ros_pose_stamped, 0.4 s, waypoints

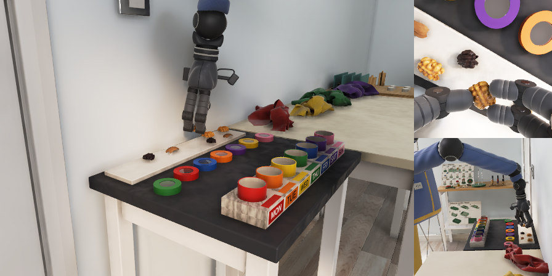R 844 98 49, 8 9 -99, -74 67 0, 16, tips 0 -23 159, 15 16 160, -15 15 160. Camera 122 525 274, 81 -51 -28, -53 -85 1
pose: {position: {x: 0.8444, y: 0.0975, z: 0.0492}, orientation: {x: -0.407, y: 0.912, z: 0.022, w: 0.055}}
gripper: {position: 0.0157}
thumb: {thumb_x: 0.0000, thumb_y: -0.0226, thumb_z: 0.1587}
index: {index_x: 0.0152, index_y: 0.0158, index_z: 0.1600}
middle: {middle_x: -0.0152, middle_y: 0.0154, middle_z: 0.1599}

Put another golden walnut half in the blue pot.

pose: {position: {x: 0.7638, y: 0.0533, z: 0.0712}, orientation: {x: -0.407, y: 0.912, z: 0.018, w: 0.039}}
gripper: {position: 0.0007}
thumb: {thumb_x: 0.0000, thumb_y: -0.0191, thumb_z: 0.1574}
index: {index_x: 0.0152, index_y: 0.0118, index_z: 0.1590}
middle: {middle_x: -0.0152, middle_y: 0.0130, middle_z: 0.1588}
